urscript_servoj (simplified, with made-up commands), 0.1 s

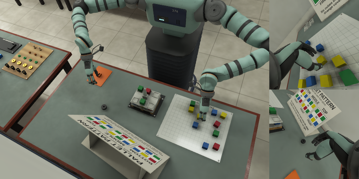R joints 66 76 -54 105 94 -60 46, 560 -249 149, -5 14 -99, 94 33 0, 38, tips 12 13 105, 18 64 105, 3 64 105. L joints 58 81 -68 120 59 -76 109, 497 321 46, 0 0 -100, -95 -30 0, 38, tips 13 -14 104, 18 -65 105, 3 -65 106. Torso joints 206. Base. Camera 1024 313 1008, -46 -32 -83, -43 89 -11
right: servoj([1.1485, 1.3329, -0.9443, 1.8247, 1.6476, -1.0513, 0.7996])
right: rq_move(133)
right: set_thumb([0.012, 0.013, 0.105])
right: set_index([0.018, 0.064, 0.105])
right: set_middle([0.003, 0.064, 0.105])
left: servoj([1.0149, 1.4100, -1.1816, 2.0893, 1.0279, -1.3263, 1.8943])
left: rq_move(134)
left: set_thumb([0.013, -0.014, 0.104])
left: set_index([0.018, -0.065, 0.105])
left: set_middle([0.003, -0.065, 0.106])
set_torso([0.206])
set_base([0.000, 0.000, 0.0000])

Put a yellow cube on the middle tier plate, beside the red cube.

right: set_thumb([0.013, 0.013, 0.105])
right: set_index([0.018, 0.065, 0.105])
left: servoj([1.0153, 1.4051, -1.1821, 2.0911, 1.0269, -1.3331, 1.9003])
left: rq_move(133)
set_base([0.000, 0.000, -0.0001])
